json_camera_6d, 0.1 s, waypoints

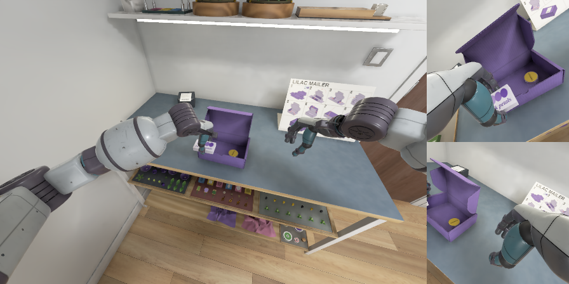R 316 13 608, -20 69 70, 3 -71 71, 50, tips 21 23 153, 30 93 155, 6 93 155. L -36 14 708, 0 70 71, -29 68 -67, 52, tips 22 -21 153, 30 -93 154, 6 -93 155. Base. Head 0 45. Camera 1446, 0 -71 -71
{"right": {"position": [0.316, 0.013, 0.608], "rotation": [-0.979, -0.162, -0.121, 0.030, -0.706, 0.707], "gripper": 0.050, "thumb": [0.021, 0.023, 0.153], "index": [0.030, 0.093, 0.155], "middle": [0.006, 0.093, 0.155]}, "left": {"position": [-0.036, 0.014, 0.708], "rotation": [0.957, 0.208, -0.201, -0.289, 0.680, -0.674], "gripper": 0.052, "thumb": [0.022, -0.021, 0.153], "index": [0.030, -0.093, 0.154], "middle": [0.006, -0.093, 0.155]}, "base": [0.000, 0.000, 0.000], "head": [0.002, 0.784]}

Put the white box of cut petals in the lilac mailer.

{"right": {"position": [0.316, 0.015, 0.608], "rotation": [-0.978, -0.168, -0.126, 0.031, -0.708, 0.706], "gripper": 0.051, "thumb": [0.021, 0.023, 0.153], "index": [0.030, 0.094, 0.155], "middle": [0.006, 0.092, 0.155]}, "left": {"position": [-0.007, 0.022, 0.702], "rotation": [0.957, 0.209, -0.202, -0.290, 0.679, -0.674], "gripper": 0.037, "thumb": [0.022, -0.037, 0.150], "index": [0.029, -0.084, 0.153], "middle": [0.006, -0.084, 0.153]}, "base": [0.000, 0.000, -0.001], "head": [-0.015, 0.785]}
